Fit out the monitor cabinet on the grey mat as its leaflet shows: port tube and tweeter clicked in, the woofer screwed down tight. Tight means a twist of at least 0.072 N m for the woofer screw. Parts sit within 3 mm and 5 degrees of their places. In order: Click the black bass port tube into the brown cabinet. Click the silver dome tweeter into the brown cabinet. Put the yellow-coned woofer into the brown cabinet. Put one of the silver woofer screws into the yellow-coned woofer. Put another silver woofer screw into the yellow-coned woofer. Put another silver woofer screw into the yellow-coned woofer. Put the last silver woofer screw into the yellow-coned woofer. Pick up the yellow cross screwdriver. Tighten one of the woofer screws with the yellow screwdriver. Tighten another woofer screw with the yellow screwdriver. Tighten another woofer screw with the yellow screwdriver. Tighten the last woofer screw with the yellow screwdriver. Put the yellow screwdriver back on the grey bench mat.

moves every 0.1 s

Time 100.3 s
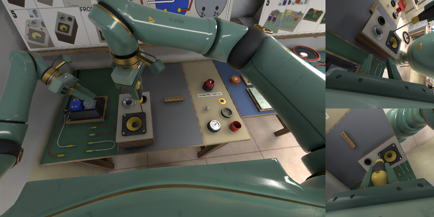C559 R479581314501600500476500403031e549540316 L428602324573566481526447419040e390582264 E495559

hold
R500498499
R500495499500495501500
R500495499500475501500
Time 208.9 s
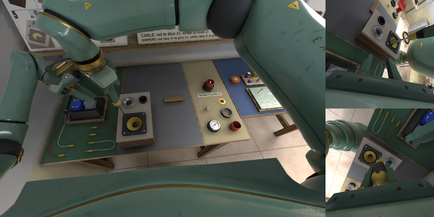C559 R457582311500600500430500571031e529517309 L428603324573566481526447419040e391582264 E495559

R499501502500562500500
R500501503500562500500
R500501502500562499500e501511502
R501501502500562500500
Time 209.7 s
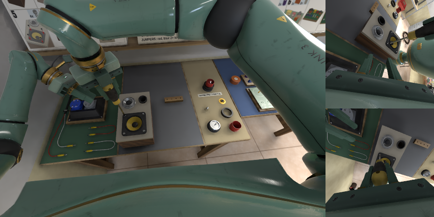C559 R457581313500600500584500554031e530523310 L428602324573566481526447419040e390582264 E495559

R503501501500562500500
R503501500500562500500e503513502
R503501499500562500500
R503501499500562500500
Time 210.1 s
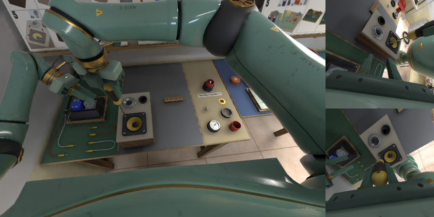C559 R458582313500600500598500478031e531528311 L428603324573566481526447419040e391582264 E495559

R503501498500561500500
R502501498500561500500
R502501498500562500500e501517501
R501501497500562500500
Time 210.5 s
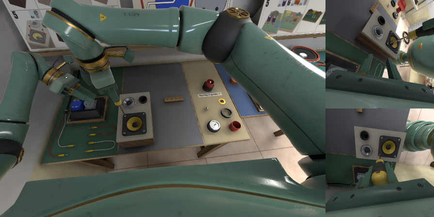C559 R459582312500600500534500406031e531532311 L428603324573566481526447419040e391582264 E495559

R501501498500557500500
R500501499500536500500
R500501499500514501500
hold
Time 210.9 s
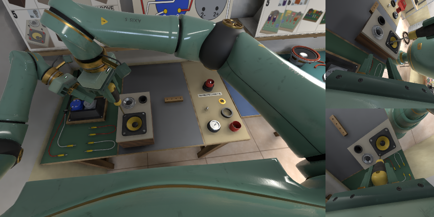C559 R459582312500600500481500402031e531536311 L428602324573566481526447419040e390582264 E495559

R500501500500500500500
R500501500500500500500
hold
R500498500
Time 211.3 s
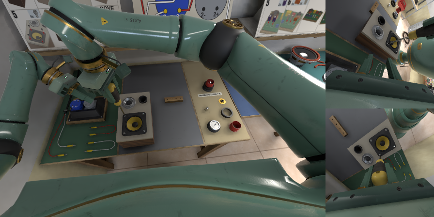C559 R459582312500600500480500402031e531536311 L428602324573566481526447419040e390582264 E495559

R500496500500496500500
R500496501500475500500
R500498502500452500500
R500499502500441501500
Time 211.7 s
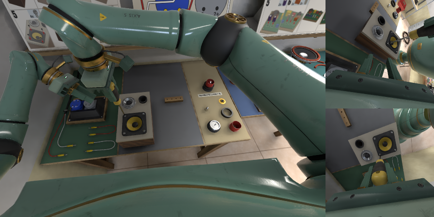C559 R459581312500600500515500401031e531533311 L428602324573566481526447419040e390582264 E495559

R500499502500439501500
R499499502500439500500
R498499501500439500500
R497499500500439500500e498492498
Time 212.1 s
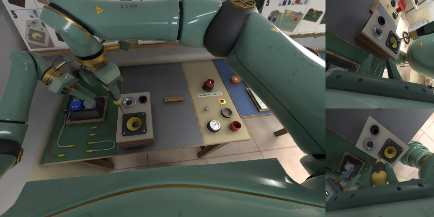C559 R459581313500600500580500440031e531527311 L428602324573566481526447419040e390582264 E495559

R498499500500439500500
R498499500500439501500
R497499499500439501500
R497499498500439500500
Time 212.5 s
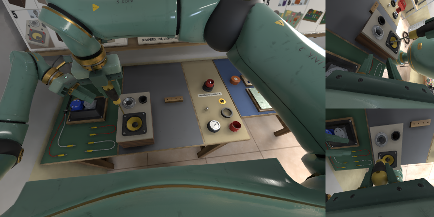C559 R458581313500600499597500525031e530524310 L428603324573566481526447419040e390582264 E495559

R498499497501438500500
R499499498500439501500
R500499497500439500500
R500499497500439500500e500496499
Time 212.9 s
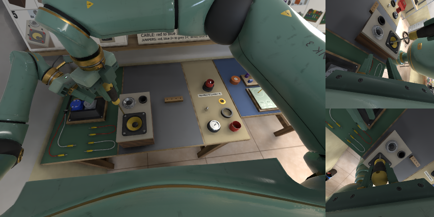C559 R457581312500600500531500595031e529519309 L428603324573566481526447419040e390582264 E495559

R500499496500439500500
R501499497500439500500
R502499497500439500500
R502500497500439500500
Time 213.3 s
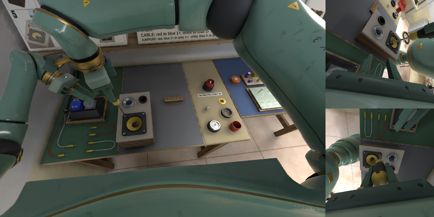C559 R457581311500600500445500584031e529517308 L428602324573566481526447419040e390582264 E495559

R502500498500439500500
R503501498500439500500
R504501499500443499500
R502500499500464499500
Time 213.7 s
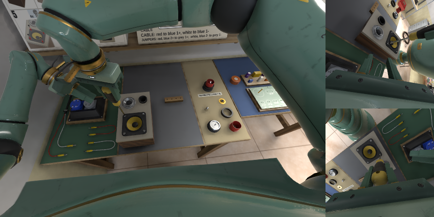C559 R458581310500600500401500512031e530514308 L428602324573566481526447419040e390582264 E495559

R501500500500486500500
hold
R501500500500500500500
R500500499500504499500
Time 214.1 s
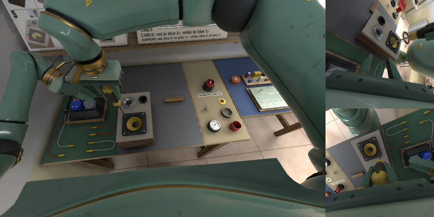C559 R458582310500600500400500499031e530514308 L428602324573566481526447419040e390582264 E495559

R499501500500522499500
R498502500500543500500e499507501
R498501500500554500500
R498501501500556500500
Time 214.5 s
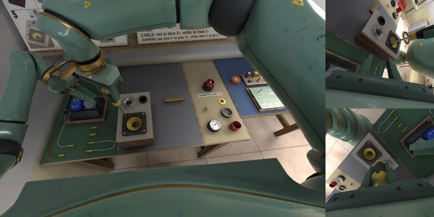C559 R458582311500600500408500539031e529516308 L428602324573566481526447419040e390582264 E495559

R499501501500556500500
R499501502500556500500
R500501502500556500500e500509502
R500501502500557500500
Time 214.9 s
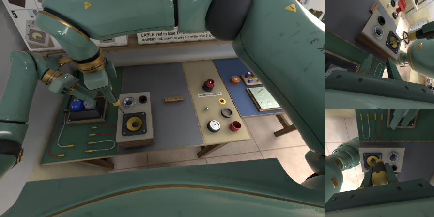C559 R457582312500600500475500597031e529518309 L428602324573566481526447419040e390582264 E495559

R500501502500557500500
R501501502500556500500
R501501502500556500500
R502501502500556500500e503512503
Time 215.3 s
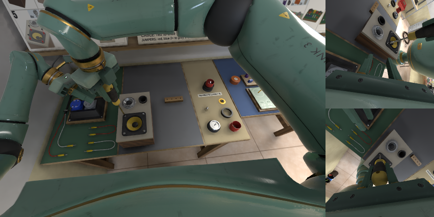C559 R457582313500600500554500584031e529521309 L428603324573566481526447419040e390582264 E495559

R502501502500556500500
R503501501500554500500
R502501501500541500500
R501501500500526500500
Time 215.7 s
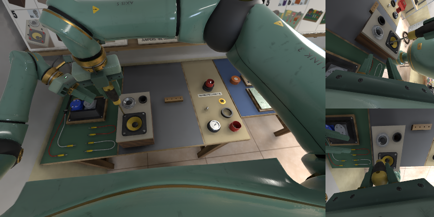C559 R457582313500600500595500532031e530525310 L428602324573566481526447419040e390582264 E495559

R501501500500518500500
R501501500500517500500
R501501500500517500500
R501501500500517500500
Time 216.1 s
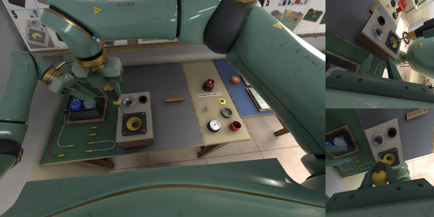C559 R458582313500600500600500501031e530526311 L428602324573566481526447419040e390582264 E495559

R501501499500517500500
R501501499500516500500
R501501499500516500500
R501501500500517500500
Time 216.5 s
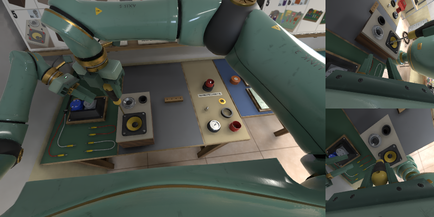C559 R458582313500600500597500477031e531527311 L428602324573566481526447419040e390582264 E495559

R501501499500517500500
R501501499500517500500
R501501499500517500500
R501501500500517500500
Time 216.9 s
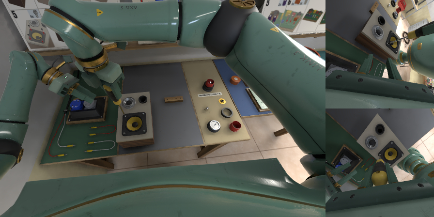C559 R458582313500600500589500454031e531528311 L428602324573566481526447419040e390582264 E495559

R501501500500517500500
R501501499500517500500
R501501499500516500500
R501501499500516500500
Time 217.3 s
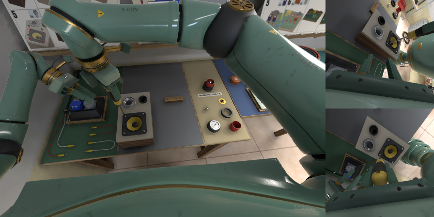C559 R459582313500600500577500436031e531529311 L428602324573566481526447419040e390582264 E495559

R501501499500517500500
R501501499500517500500
R501501499500517500500
R501501499500517500500e501509500
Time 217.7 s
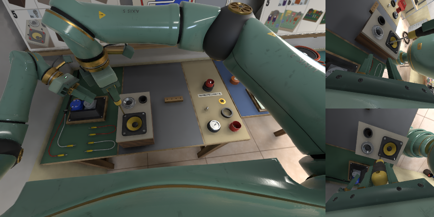C559 R459582313500600500559500419031e531530311 L428602324573566481526447419040e390582264 E495559

R501501499500517500500
R501501500500517500500
R501501500500517500500
R500501499500516500500
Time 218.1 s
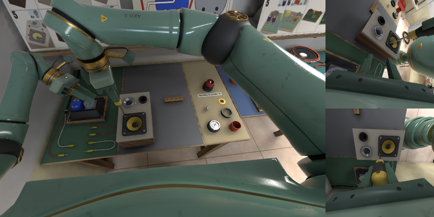C559 R459582313500600500535500406031e531533311 L428603324573566481526447419040e391582264 E495559

R500501499500516500500
R500501499500517500500
R501501499500517500500
R501501499500517500500
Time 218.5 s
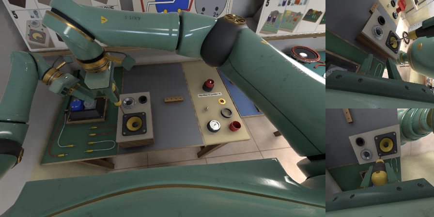C559 R459582312500600500511500401031e531534311 L428603324573566481526447419040e391582264 E495559

R500501499500517500500
R500501499500517500500
R500501499500517500500
R500501499500517500500
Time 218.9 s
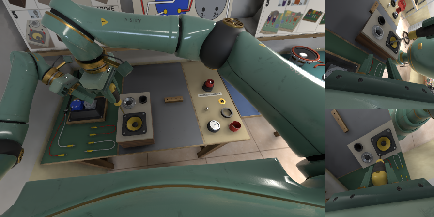C559 R459582312500600500487500401031e531536311 L428603324573566481526447419040e391582264 E495559

R500501499500517500500
R500501499500516501500
R500501500500510501500
R500501500
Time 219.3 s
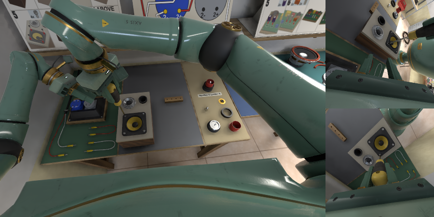C559 R459582312500600500467500406031e531537311 L428603324573566481526447419040e390582264 E495559

hold
hold
R500497500
R500493500500497500500
R500490500500489500500
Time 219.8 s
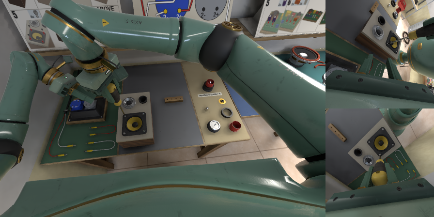C559 R459581312500600500468500405031e531536311 L428603324573566481526447419040e391582264 E495559

R501490498501480500500
R501492498501474500500
R501492499500469500500
R503491498499461500500
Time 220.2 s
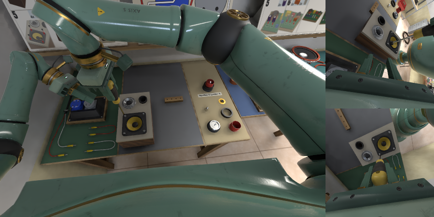C559 R459578311500600501503501400031e531531311 L428603324573566481526447419040e391582264 E495559

R505490496499454500500
R507490494500448500500
R507491493500444500500e509488502
R509492492500443500500
